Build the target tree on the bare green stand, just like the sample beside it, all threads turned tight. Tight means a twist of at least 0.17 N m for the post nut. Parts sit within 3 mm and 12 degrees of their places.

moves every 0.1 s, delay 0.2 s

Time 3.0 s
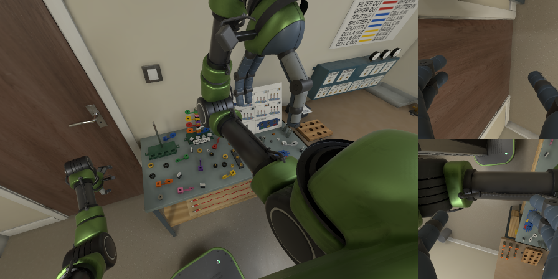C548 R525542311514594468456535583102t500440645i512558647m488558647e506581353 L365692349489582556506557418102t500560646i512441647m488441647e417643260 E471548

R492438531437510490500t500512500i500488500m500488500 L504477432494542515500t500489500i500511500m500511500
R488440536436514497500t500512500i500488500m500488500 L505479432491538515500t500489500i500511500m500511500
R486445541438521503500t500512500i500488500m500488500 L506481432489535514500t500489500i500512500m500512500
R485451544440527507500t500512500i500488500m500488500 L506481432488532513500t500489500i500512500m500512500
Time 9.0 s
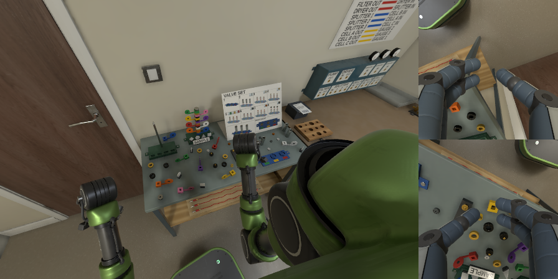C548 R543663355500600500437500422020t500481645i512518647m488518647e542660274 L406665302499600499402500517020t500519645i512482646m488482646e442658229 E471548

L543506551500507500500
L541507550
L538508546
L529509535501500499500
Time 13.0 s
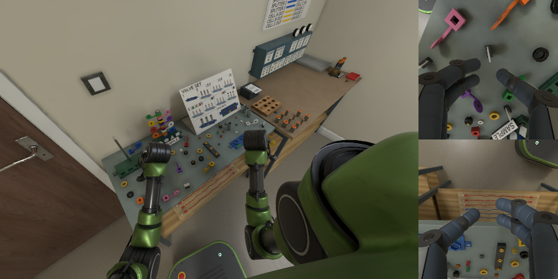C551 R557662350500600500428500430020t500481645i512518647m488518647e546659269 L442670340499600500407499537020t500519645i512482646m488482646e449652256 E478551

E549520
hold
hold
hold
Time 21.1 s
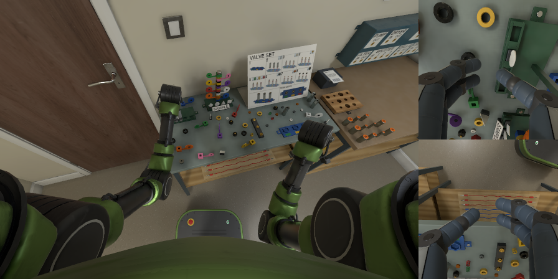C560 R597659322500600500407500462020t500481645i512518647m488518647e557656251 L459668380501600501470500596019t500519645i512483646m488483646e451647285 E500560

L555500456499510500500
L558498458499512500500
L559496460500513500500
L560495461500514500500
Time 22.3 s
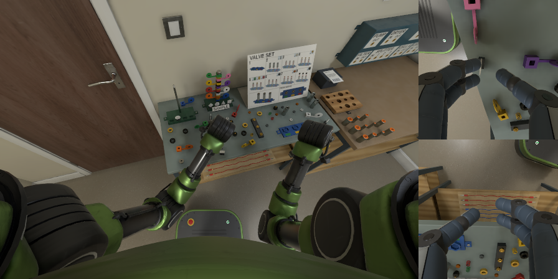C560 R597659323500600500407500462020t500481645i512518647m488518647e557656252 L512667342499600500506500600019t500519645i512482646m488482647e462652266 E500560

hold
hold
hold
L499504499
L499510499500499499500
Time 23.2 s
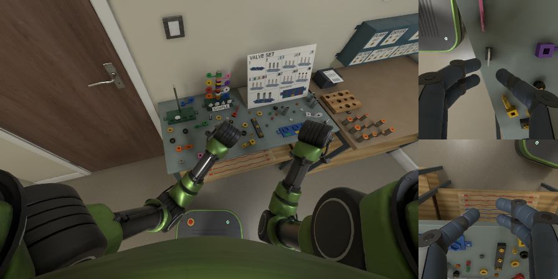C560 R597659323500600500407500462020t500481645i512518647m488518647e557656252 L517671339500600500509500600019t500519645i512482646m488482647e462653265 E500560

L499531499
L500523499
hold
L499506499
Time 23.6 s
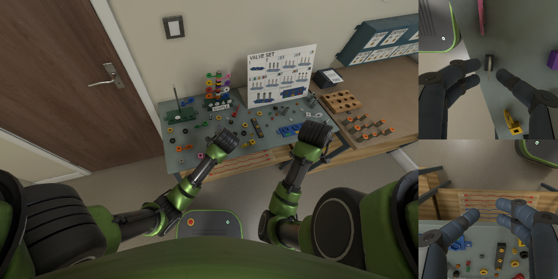C560 R597659323500600500407500462020t500481645i512518647m488518647e557656252 L517683339501600500507500600019t500519645i512482646m488482647e459654261 E500560

hold
hold
hold
Lt500497500i500504500m500504500
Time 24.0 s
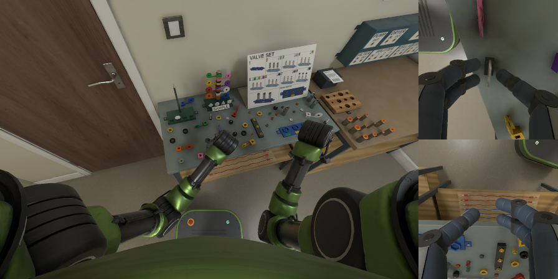C560 R597659323500600500407500462020t500481645i512518647m488518647e557656252 L517685339501600500507500600019t500519645i512482646m488482647e459654261 E500560

Lt500496500i500505500m500505500
hold
Lt500496500i500505500m500505500
Lt500496500i500505500m500505500
Lt500496500i500505500m500505500
Lt500496500i500505500m500505500
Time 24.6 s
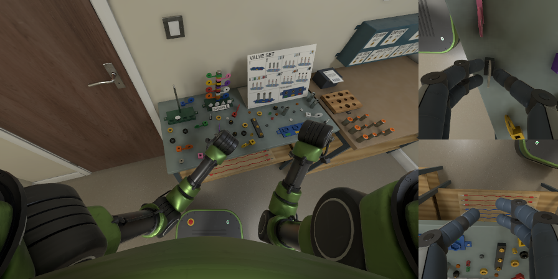C560 R597659323500600500407500462020t500481645i512518647m488518647e557656252 L517685339501600500507500600010t500515645i512487647m488487647e459654261 E500560

Lt500496500i500505500m500505500
Lt500496500i500504500m500505500
Lt500499499i500502499m500502499
Lt500494497i500505497m500505497
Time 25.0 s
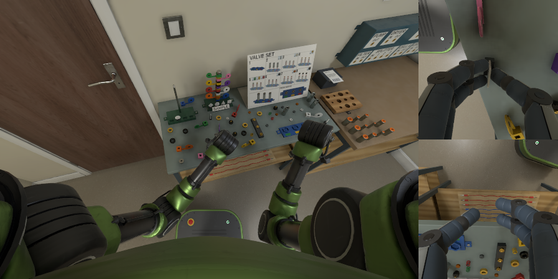C560 R597659323500600500407500462020t500481645i512518647m488518647e557656252 L517685339501600500507500600001t500510645i512493647m488492647e459654261 E500560

Lt500489494i500508495m500508495
L499498499t500488494i500509496m500509496
L499493500
L497486502500499500500
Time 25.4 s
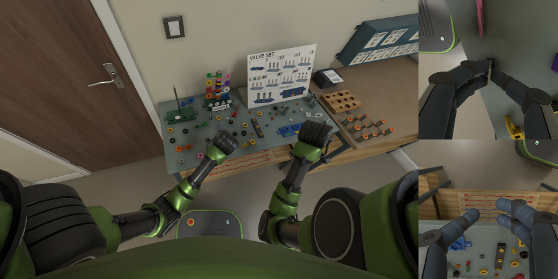C560 R597659323500600500407500462020t500481645i512518647m488518647e557656252 L517685339501600500507500600000t500509645i512494646m488494646e459654261 E500560

L492476512500497500500
L485470523500494500500
L477471537500492500500
L471478547500491500500
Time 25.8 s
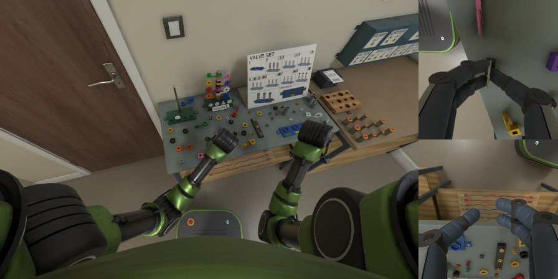C560 R597659323500600500407500462020t500481645i512518647m488518647e557656252 L516681340501600500506500600000t500509644i512494646m488494646e460654262 E500560

L466486553500490500500
L464492555500490501500
L462495556500490501500
L462497555500491500500
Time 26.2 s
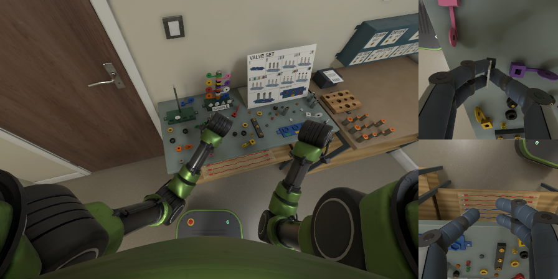C560 R597659323500600500407500462020t500481645i512518647m488518647e557656252 L508674354501600500497501600000t500509644i512494646m488494646e462651271 E500560

L460498555501491500500
L459498553501491500500
L457498552501492500500
L455498550501492500500
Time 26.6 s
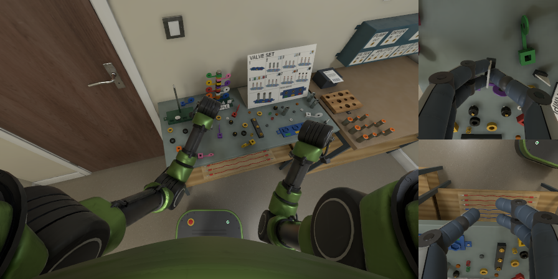C560 R597659322500600500407500462020t500481645i512518647m488518647e557656251 L496673372501600499486501599000t500509644i512494646m488494646e462647282 E500560

L456502547501494500500
L459506542501495500500
L470510531
L480512519501498500500
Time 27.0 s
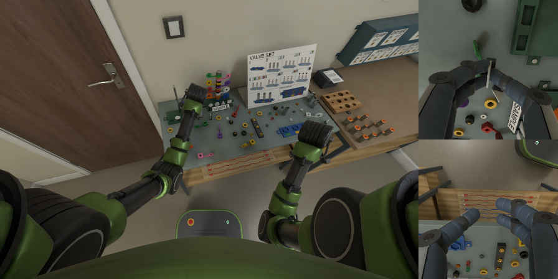C560 R597659322500600500407500462020t500481645i512518647m488518647e557656251 L482673389501600499477501597000t500509644i512494646m488494646e460642293 E500560

L490509509
hold
hold
hold
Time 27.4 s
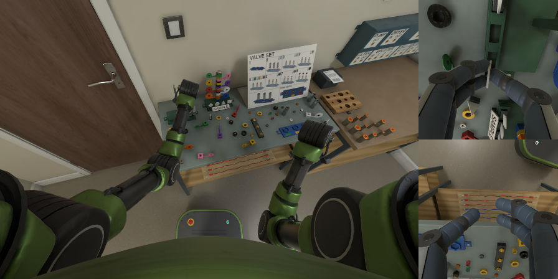C560 R597659322500600500407500462020t500481645i512518647m488518647e557656251 L474676397501600499474501597000t500509644i512494646m488494646e458639298 E500560

hold
L500501499500499501500
L500503499499499501500
L499505499
L499506499499499500500
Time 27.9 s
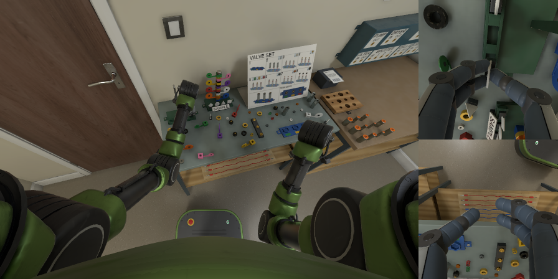C560 R597659322500600500407500462020t500481645i512518647m488518647e557656251 L474677398500600500474500596000t500509644i512494646m488494646e458639298 E500560

L499506499
L499505499
L499505499
L499506499
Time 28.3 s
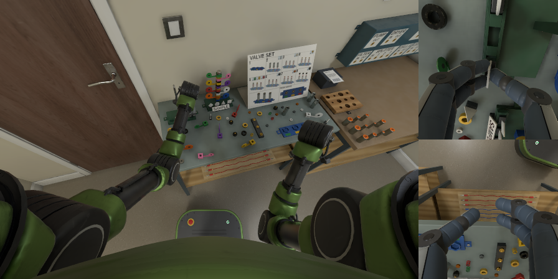C560 R597659322500600500407500462020t500481645i512518647m488518647e557656251 L473679398500600499473501596000t500509644i512494646m488494646e458639299 E500560

L500506499
L500506499
L500506499
hold
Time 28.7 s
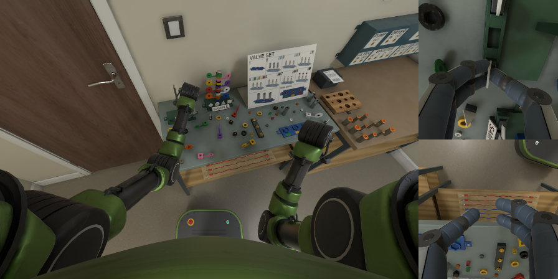C560 R597659322500600500407500462020t500481645i512518647m488518647e557656251 L473681398500600499473501596000t500509644i512494646m488494646e458639298 E500560

hold
Lt500490496i500509496m500509496
hold
hold
Lt500494498i500505498m500505498
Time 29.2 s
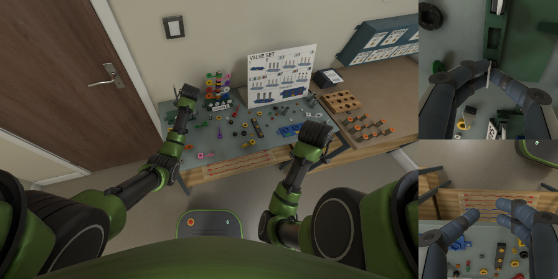C560 R597659322500600500407500462020t500481645i512518647m488518647e557656251 L473682398500600499473501596000t500509644i512494646m488494646e458639298 E500560

L499500499t500499500i500501500m500501500
L499499499t500501500i500499500m500499500
L500498499500499500500t500502500i500497500m500497500
L500495499500493500500t500503500i500496500m500496500
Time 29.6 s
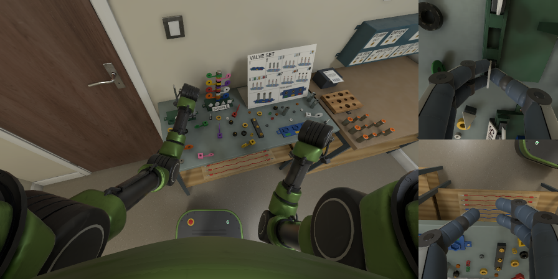C560 R597659322500600500407500462020t500481645i512518647m488518647e557656251 L473682398500600499473501596000t500509645i512494646m488494646e458639298 E500560

L501491500500485500500t500506500i500492500m500491500
L504488501501470500500t500509500i500491500m500491500
L507486503503455499500
L510486505508444496500t500503500m500496500
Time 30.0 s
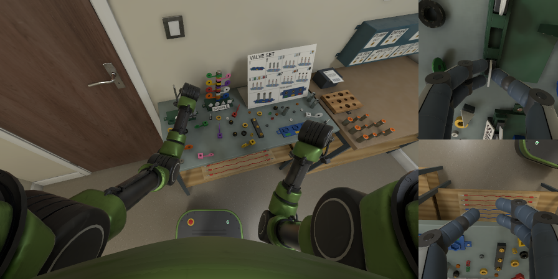C560 R597659322500600500407500462020t500481645i512518647m488518647e557656251 L474681397500600499467501594006t500513645i512490646m488490646e458638299 E500560

L513486506514439493500i500498500
L514488507520439488500
L516490507525441483500
L516491507527443477500
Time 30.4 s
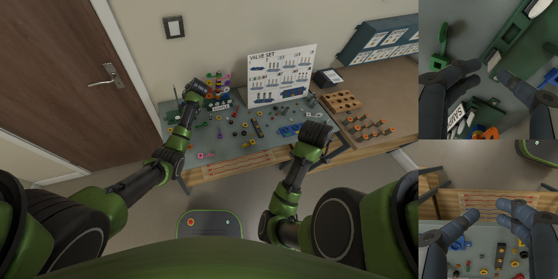C560 R597659322500600500407500462020t500481645i512518647m488518647e557656251 L477677399503600506422499563019t500519645i512483646m488483646e463634303 E500560

L517493506526444472500
L517493507522445467500
L517494505516446464500
L516493504509446461500
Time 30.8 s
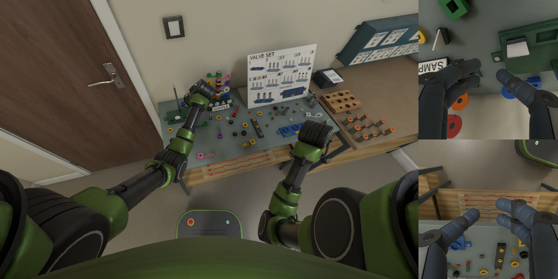C560 R597659322500600500407500462020t500481645i512518647m488518647e557656251 L483674403512590543401515496019t500519645i512483646m488483646e464637299 E500560

L516492502502447459500
L515491500496447457500
L515491498492448456500
L515492496489448456500
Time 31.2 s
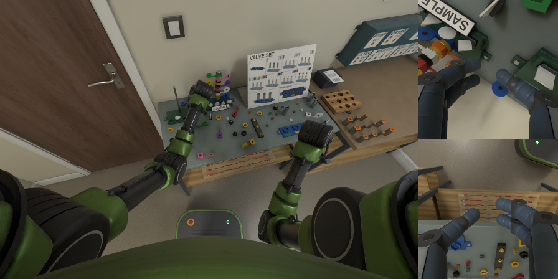C560 R597659322500600500407500462020t500481645i512518647m488518647e557656251 L489672405517578561435555448019t500519645i512483646m488483646e463636300 E500560

L514492494487449457500
L514492491484449458500
L513492489481449459500
L513492489477448463500
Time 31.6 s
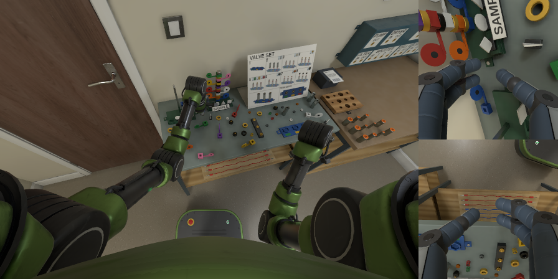C560 R597659322500600500407500462020t500481645i512518647m488518647e557656251 L494670404518576563496564424019t500519645i512483646m488483646e461636302 E500560

L512493490472448468500
L511495492466448477500
L510497494461450485500
L508498496458452494500
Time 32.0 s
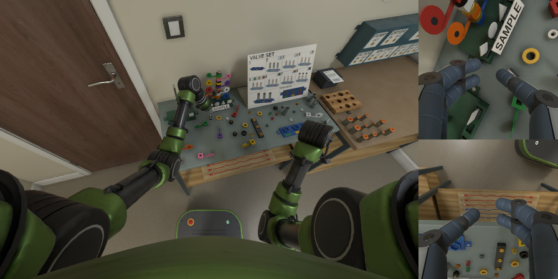C560 R597659322500600500407500462020t500481645i512518647m488518647e557656251 L498668401516582555562534430019t500519645i512483646m488483646e458636301 E500560

L507499498458456500500
L505501498467463503500
L503502498478472503500
L501501497489482503500
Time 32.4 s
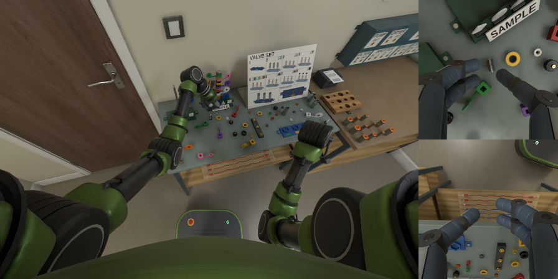C560 R597659322500600500407500462020t500481645i512518647m488518647e557656251 L501668399505598519594501467019t500519645i512483646m488483646e461627311 E500560

L500500498495491501500
hold
hold
hold
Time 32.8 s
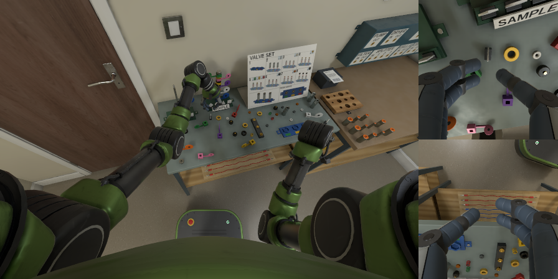C560 R597659322500600500407500462020t500481645i512518647m488518647e557656251 L502668398500600500600500492019t500519645i512483646m488483646e463621316 E500560

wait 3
L498499498
hold
hold
L499499499
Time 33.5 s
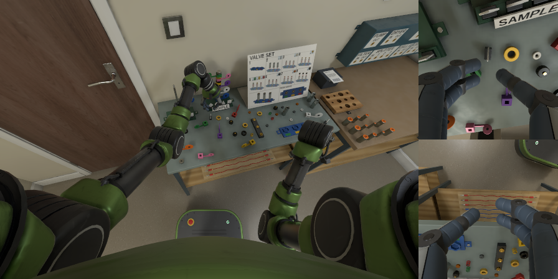C560 R597659322500600500407500462020t500481645i512518647m488518647e557656251 L502668398500600500600500492019t500519645i512483646m488483646e463621316 E500560

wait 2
L499503499
L499509499
L499519499
L499528499501499500500
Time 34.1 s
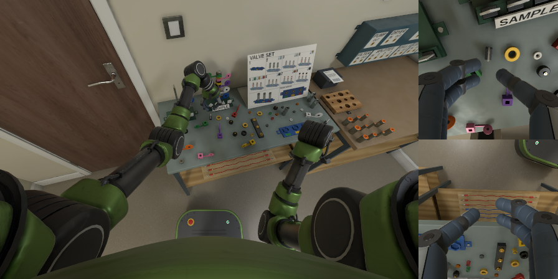C560 R597659322500600500407500462020t500481645i512518647m488518647e557656251 L501669398500600500600500492019t500519645i512483646m488483646e463621316 E500560

L499535499
L499536498
L499530499
L499521499
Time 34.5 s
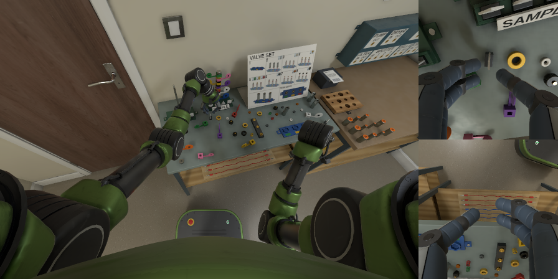C560 R597659322500600500407500462020t500481645i512518647m488518647e557656251 L501678398500600500600500493019t500519645i512483646m488483646e462622316 E500560

L499512499
hold
hold
hold
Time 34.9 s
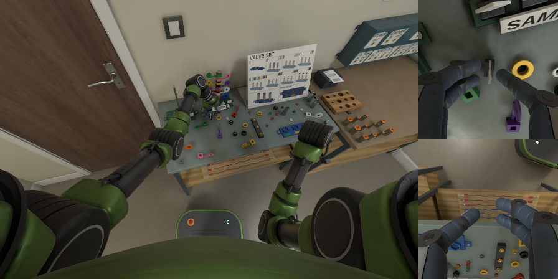C560 R597659322500600500407500462020t500481645i512518647m488518647e557656251 L501685398500600500600500493019t500519645i512483646m488483646e462622316 E500560

hold
Lt500497500i500504500m500504500
hold
Lt500497500i500504500m500504500
Lt500497500i500504500m500504500
Lt500497500i500504500m500504500
